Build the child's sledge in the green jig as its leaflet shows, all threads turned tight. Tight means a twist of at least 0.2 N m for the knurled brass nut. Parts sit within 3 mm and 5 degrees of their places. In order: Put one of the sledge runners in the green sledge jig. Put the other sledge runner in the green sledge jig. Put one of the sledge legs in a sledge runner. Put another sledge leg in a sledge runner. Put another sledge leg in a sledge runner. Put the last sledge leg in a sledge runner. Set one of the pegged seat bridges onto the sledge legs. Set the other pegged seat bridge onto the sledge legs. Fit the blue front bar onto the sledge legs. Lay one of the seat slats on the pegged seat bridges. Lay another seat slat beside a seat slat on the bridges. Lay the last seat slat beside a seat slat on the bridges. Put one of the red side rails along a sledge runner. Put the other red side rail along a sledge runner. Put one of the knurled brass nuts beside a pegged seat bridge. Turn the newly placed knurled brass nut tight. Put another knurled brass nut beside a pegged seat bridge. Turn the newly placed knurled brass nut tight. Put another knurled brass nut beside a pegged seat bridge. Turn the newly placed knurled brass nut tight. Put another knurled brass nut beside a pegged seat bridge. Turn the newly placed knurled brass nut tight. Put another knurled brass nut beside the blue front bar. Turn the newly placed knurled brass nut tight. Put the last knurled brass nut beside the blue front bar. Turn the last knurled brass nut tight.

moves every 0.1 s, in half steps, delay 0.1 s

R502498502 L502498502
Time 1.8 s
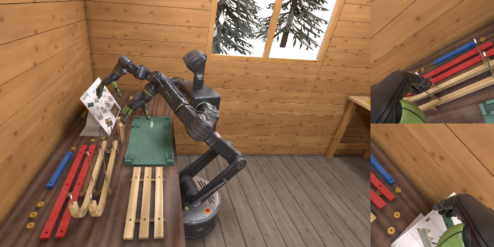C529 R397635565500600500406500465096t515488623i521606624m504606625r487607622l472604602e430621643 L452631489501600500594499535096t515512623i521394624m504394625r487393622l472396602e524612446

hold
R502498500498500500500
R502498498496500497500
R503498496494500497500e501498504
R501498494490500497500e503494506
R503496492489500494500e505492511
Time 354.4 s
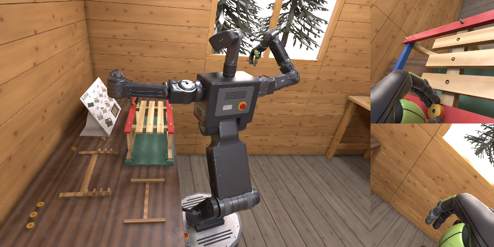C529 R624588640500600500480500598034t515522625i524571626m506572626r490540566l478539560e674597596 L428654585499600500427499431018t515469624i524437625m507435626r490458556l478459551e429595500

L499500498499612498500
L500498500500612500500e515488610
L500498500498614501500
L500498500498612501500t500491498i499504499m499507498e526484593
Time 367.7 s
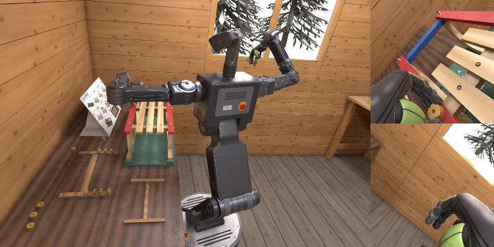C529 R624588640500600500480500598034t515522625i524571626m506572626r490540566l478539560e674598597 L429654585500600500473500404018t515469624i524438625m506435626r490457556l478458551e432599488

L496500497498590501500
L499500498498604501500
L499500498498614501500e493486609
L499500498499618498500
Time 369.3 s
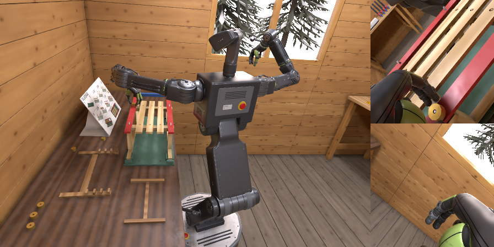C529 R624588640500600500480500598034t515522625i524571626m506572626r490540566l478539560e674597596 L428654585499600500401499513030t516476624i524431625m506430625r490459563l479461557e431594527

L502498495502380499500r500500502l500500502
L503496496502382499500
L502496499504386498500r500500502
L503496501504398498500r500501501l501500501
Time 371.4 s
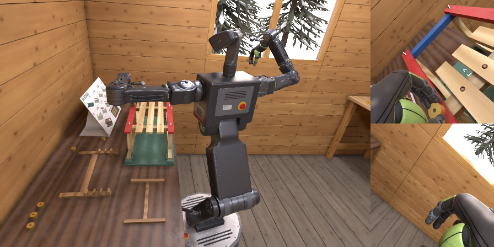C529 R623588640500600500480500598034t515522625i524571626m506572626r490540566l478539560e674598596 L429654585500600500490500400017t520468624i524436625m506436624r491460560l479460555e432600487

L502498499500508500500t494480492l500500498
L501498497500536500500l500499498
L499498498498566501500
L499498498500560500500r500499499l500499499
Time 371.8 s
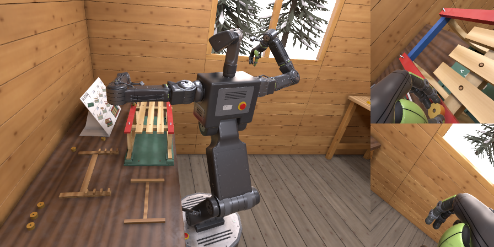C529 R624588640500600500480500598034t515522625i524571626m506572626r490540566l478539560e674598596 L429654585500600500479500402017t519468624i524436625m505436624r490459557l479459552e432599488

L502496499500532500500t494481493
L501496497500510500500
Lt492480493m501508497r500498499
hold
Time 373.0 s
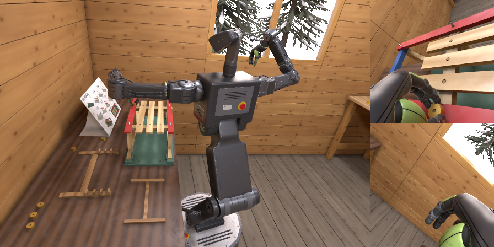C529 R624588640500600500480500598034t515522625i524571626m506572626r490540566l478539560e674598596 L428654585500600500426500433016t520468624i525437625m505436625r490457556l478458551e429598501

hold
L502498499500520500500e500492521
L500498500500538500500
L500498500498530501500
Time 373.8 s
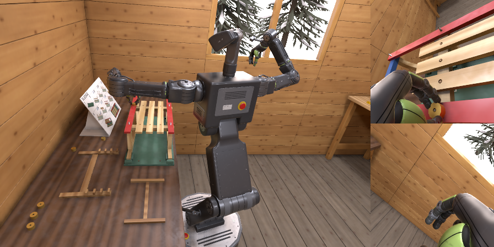C529 R623588640500600500480500598034t515522625i524571626m506572626r490540566l478539560e674597596 L428654585500600500415500447017t515468623i525436625m506436625r490457556l478458551e429597505

hold
Lt496486495i498508497m500507497
Lt499495498i499503499m500502499
Lt500501500i500499500m500499500
Lt500503500i500497500m500496500
Lt500505500i500495500m500494500
Lt501507500i499494500m501494500r500502504l501502502
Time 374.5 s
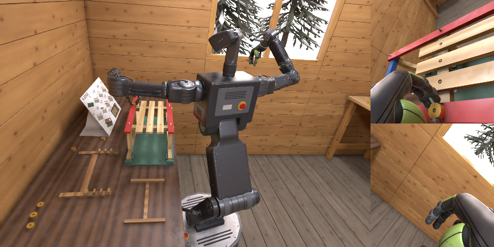C529 R624588640500600500480500598034t515522625i524571626m506572626r490540566l478539560e674597596 L428654585500600500415500447021t513470624i525434625m505434625r490457556l478458551e429597505

Li499496501r500501503l501503503
Lt501504501m501499501r500502507l500502505
Lr500500504
Lt501500501r500500504l500500502
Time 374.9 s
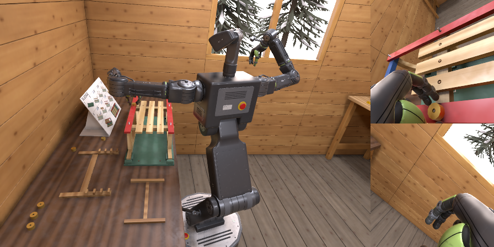C529 R624588640500600500480500598034t515522625i524571626m506572626r490540566l478539560e674597596 L428654585500600500415500448033t514477624i524429626m506428625r490459560l479461554e429597505

Lt501500500r500500502l501500502
Lr500500502
Lr500500502
L502494499l500500502
L502482499r500501501
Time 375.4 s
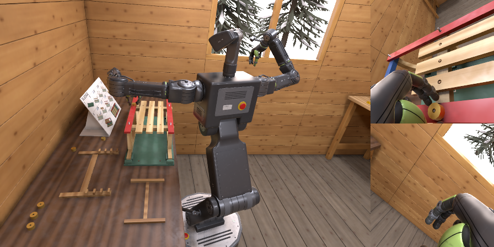C529 R624588640500600500480500598034t515522625i524571626m506572626r490540566l478539560e674597596 L428654585500600500415500448033t515477624i524429626m506429626r490459565l479461558e429597505

L501470497
L501458497r500501501
L501450497
L502444499
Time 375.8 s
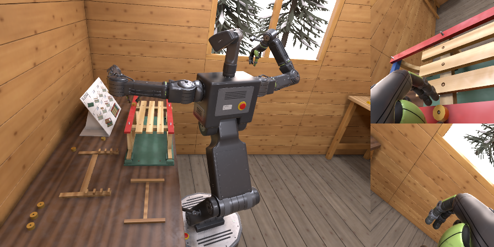C529 R624588640500600500480500598034t515522625i524571626m506572626r490540566l478539560e674597596 L428649585500600500415500448033t515477624i524429626m506429626r490460566l479461559e429596505

L502442499
L502452499
L501464497
L501480497
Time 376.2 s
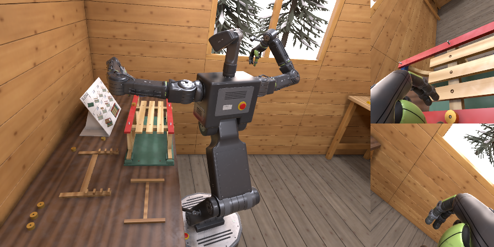C529 R624588640500600500480500598034t515522625i524571626m506572626r490540566l478539560e674597596 L428638585500600500415500448033t515477624i524429626m506429626r490460566l479461559e429594505

hold
hold
hold
L491506491500484500500t500501500i500499499m500499499
L480514484500466500500
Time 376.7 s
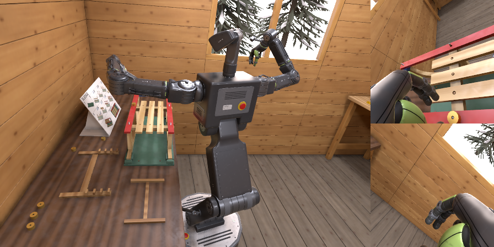C529 R624588640500600500480500598034t515522625i524571626m506572626r490540566l478539560e674597596 L428636585500600500415500448033t515477624i524429626m506429626r490460566l479461559e429594505

L467522473500448500500i500499500m500499500
L457526467502434499500t500501500
L449532462502422499500
L447534461500418500500
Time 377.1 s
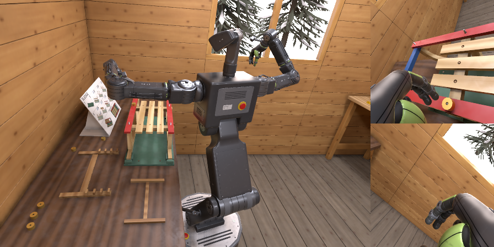C529 R624588640500600500480500598034t515522625i524571626m506572626r490540566l478539560e674597596 L421640580500600500439500421035t515478624i524428626m506428625r490460566l479461559e430597494

L446534459500416500500
L447534461503416501500e524520439
Re497504506 L447534461501418502500e521520447
L447534461500416500500e520514462
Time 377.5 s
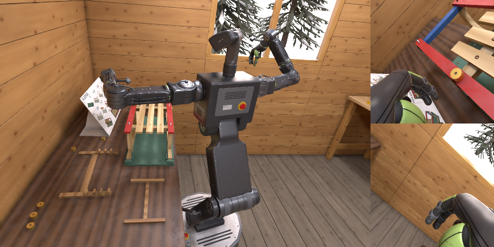C529 R624588640500600500480500598034t515522625i524571626m506572626r490540566l478539560e674598596 L410648572500600500496500400036t515479624i524428626m506428625r490460566l479461559e435601479

L448534463502416499500e514508472
L448536463502416499500
L447544461500416500500
L448548463500416500500
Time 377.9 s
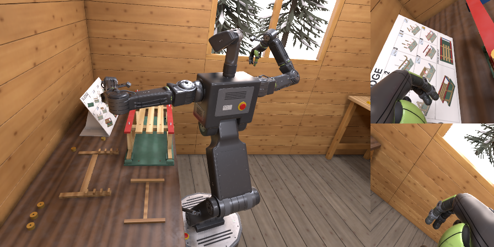C529 R624588640500600500480500598034t515522625i524571626m506572626r490540566l478539560e674598596 L398656564501600500554500416036t515479624i524428626m506428625r490460566l479461559e438603472

L449558464498420501500
L453570469498428501500
L467580477498446501500
L480586484500464500500
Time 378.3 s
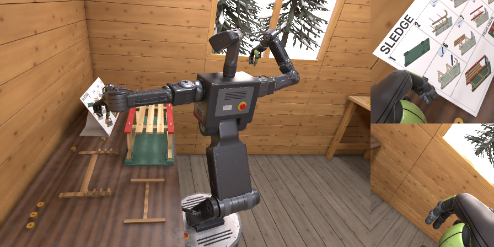C529 R624588640500600500480500598034t515522625i524571626m506572626r490540566l478539560e674598596 L387669556500600500591500459036t515479624i524428626m506428625r490460566l479461559e436602476

L491586491
L499580498
L502564499
L502542499
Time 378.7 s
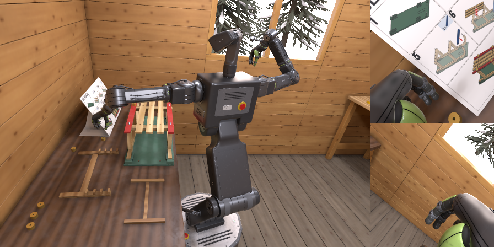C529 R623588640500600500480500598034t515522625i524571626m506572626r490540566l478539560e674598596 L384687554501600500597500474036t515479624i524428626m506428625r490460566l479461559e433602484

L502520499
L502506499
hold
hold
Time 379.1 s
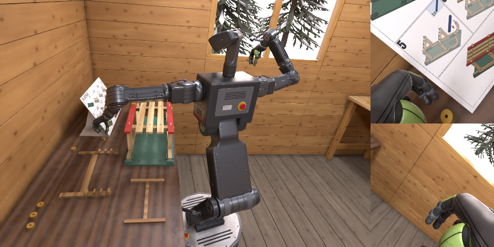C529 R623588640500600500480500598034t515522625i524571626m506572626r490540566l478539560e674598596 L384694554500600500597500474036t515479624i524428626m506428625r490460566l479461559e432603488

hold
hold
L500496500
hold
L500496500
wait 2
L503514501500496500500
L504530500
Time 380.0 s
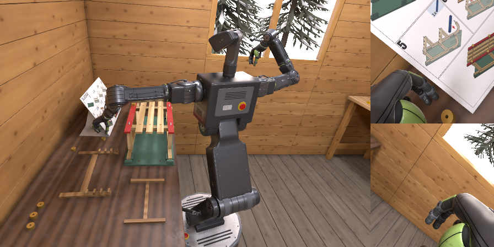C529 R624588640500600500480500598034t515522625i524571626m506572626r490540566l478539560e674598596 L384693554500600500597500474036t515479624i524428626m506428625r490460566l479461559e432603488

L504536500
L502534499500498500500
L503530501
L502526499
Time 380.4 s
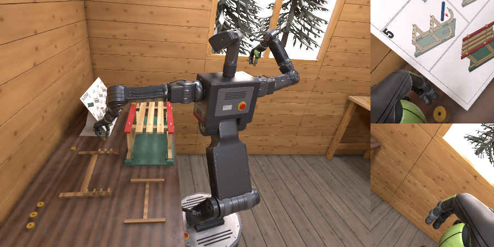C529 R623588640500600500480500598034t515522625i524571626m506572626r490540566l478539560e674598596 L385701555500600500597500476036t515479624i524428626m506428625r490460566l479461559e431605493

L502514499
hold
hold
Lt500495500i500506500m500505500
hold
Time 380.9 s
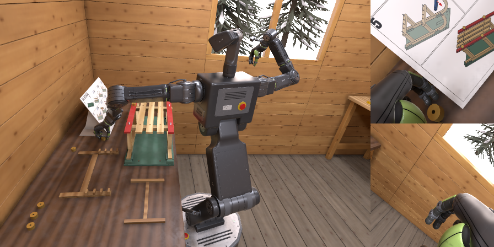C529 R623588640500600500480500598034t515522625i524571626m506572626r490540566l478539560e674598596 L385704555500600500597500476036t515479624i524428626m506428625r490460566l479461559e430606495

Li500506500m500505500
Lt500496500i500506500m500505500
Lt500496500i500506500m500505500
Lt500496500i500506500m500506500
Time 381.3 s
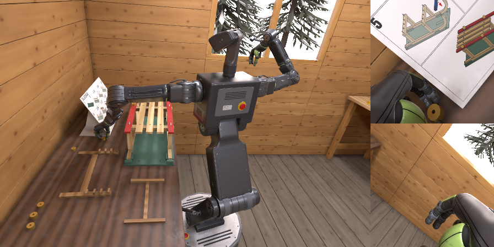C529 R623588640500600500480500598034t515522625i524571626m506572626r490540566l478539560e674598596 L385704555500600500597500476024t515474624i524435626m506433626r490460566l479461559e430606495

Lt500501500i500507500m500500499
Lt500496499i499503499m500502499r500500499
Lt501491498i499503498m500504498r500500497l500499498
Lt501489498l501500497
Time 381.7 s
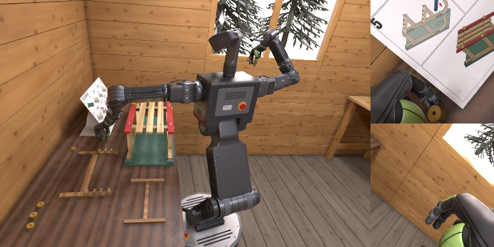C529 R624588640500600500480500598034t515522625i524571626m506572626r490540566l478539560e674598596 L385704555500600500597500476021t515474625i524440626m506435625r490460566l479461559e430606495

Lt501492498i499502499r500500497l501500497
Lt501492498i499503499r500500497l501500498
Lt500492498r500500497l500500498
Lr500500497l500500498
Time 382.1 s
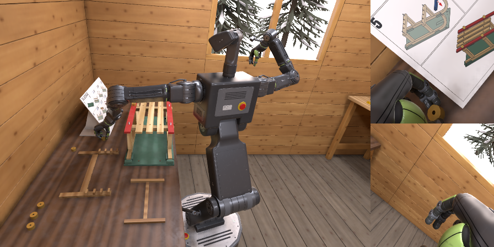C529 R623588640500600500480500598034t515522625i524571626m506572626r490540566l478539560e674598596 L385704555500600500597500476019t515472624i524439625m506436625r490460562l479461556e430606495

Lr500500497l500500498
L501494497
L501480497r500499498l500499498
L502460499
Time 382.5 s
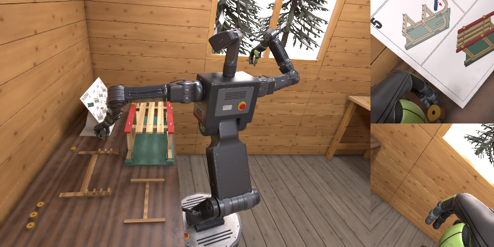C529 R623588640500600500480500598034t515522625i524571626m506572626r490540566l478539560e674598596 L385704555500600500597500476019t515472624i524439625m506436625r491460559l479461554e430606495

L502436499
L502416499r499499499l500499499
L501400497m500505498
L501394497t500491498i500504499r499499499l500499499
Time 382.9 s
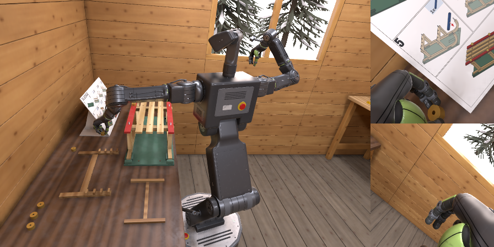C529 R623588640500600500480500598034t515522625i524571626m506572626r490540566l478539560e674598596 L385692555500600500597500477019t515472624i524439625m506436625r490459558l479459552e432603488

L501398497t500489497m500506498r500499499
L499410498i499505499
L499440498r500499499
hold
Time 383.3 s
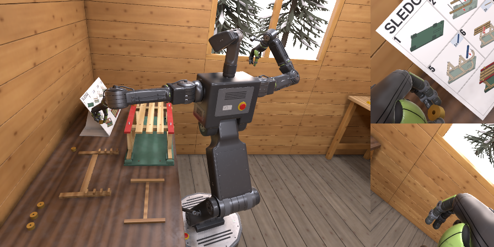C529 R624588640500600500480500598034t515522625i524571626m506572626r490540566l478539560e674598596 L385671554500600500597500476019t515471624i524439625m507436625r490458557l478458551e435601479

L500522500
L500558500
L500576500
L500572500
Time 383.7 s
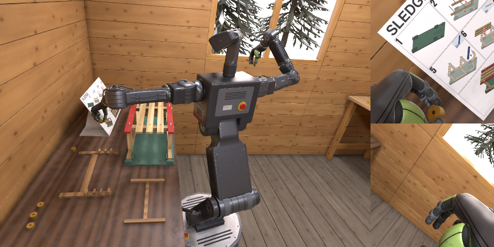C529 R624588640500600500480500598034t515522625i524571626m506572626r490540566l478539560e674598596 L384674554501600500597499476019t515471624i524439626m507436626r490457556l478458551e434601480

L502556499
L502538499
L502518499
Lt499493498i500503499m499505498
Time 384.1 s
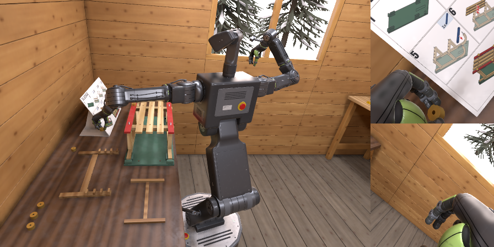C529 R623588640500600500480500598034t515522625i524571626m506572626r490540566l478539560e674598596 L384687555501600500597499476019t515471624i524439626m507436626r490457556l478458551e432602485

hold
hold
L502478499
L502456499
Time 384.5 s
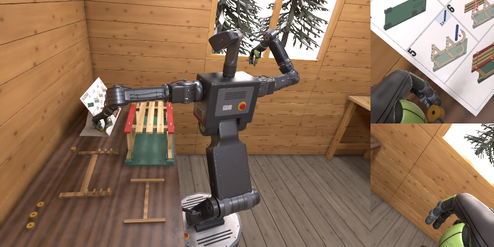C529 R624588640500600500480500598034t515522625i524571626m506572626r490540566l478539560e674598596 L384688555501600500597500476019t515472624i524440625m506436625r490457556l478458551e432602486

L502430499
L502412499
L503396496
Re501500502 L504390498t500491498i499503499e511502474
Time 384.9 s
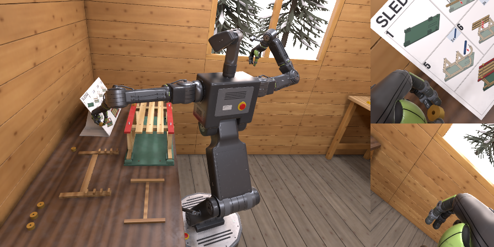C529 R623588640500600500480500598034t515522625i524571626m506572626r490540566l478539560e674598596 L384675555500600500597500476019t515472624i524440625m506436625r490457556l478458551e434601480

L510388501498504501500t500489498m500506498e508504482
L522390506498508501500i499504499e508502489
L539398513500516500500e508502489
L560410522500524500500t500489497
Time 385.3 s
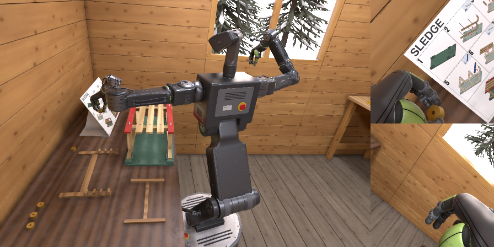C529 R623588640500600500480499598034t515522625i524571626m506572626r490540566l478539560e674597596 L386652555500600500596500474019t515471624i524440625m506436626r490457556l478458551e436601476

L582432528500532500500
L593454533500538500500
L602472536499542498500
L605486538499544498500
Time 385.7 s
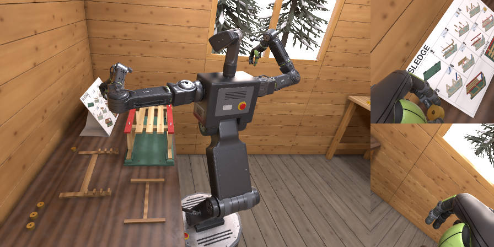C529 R624588640500600500480500598034t515522625i524571626m506572626r490540566l478539560e674597596 L402637561499600500588501453018t515471624i524440626m506435626r490457556l478458551e437602474

L605496538500544500500
L605498538500544500500
L605500538499544498500
L605500538499544498500
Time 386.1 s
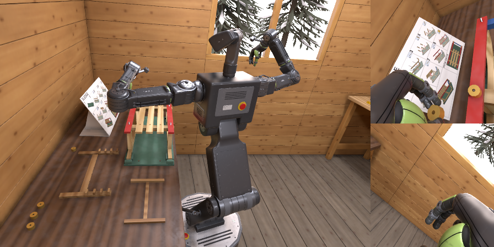C529 R624588640500600500480500598034t515522625i524571626m506572626r490540566l478539560e674597596 L424635569499600500568501427018t515471624i524440626m506435626r490457556l478458551e436601476

L606498540502546499500
L608498539502546499500
L607500537499544498500
L607498537499544498500t500492498
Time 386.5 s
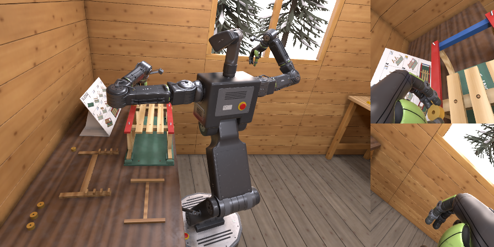C529 R624588640500600500480500598034t515522625i524571626m506572626r490540566l478539560e674597596 L447636578499600500541500409018t515471624i524440626m506435626r490457556l478458551e433599483

L605500538502544499500t500491498e486482567
Re497504504 L604502536502544499500t500490497e490476574
L600506537502542499500t500491498i499503499
L593514533500538500500t500490497i499504498
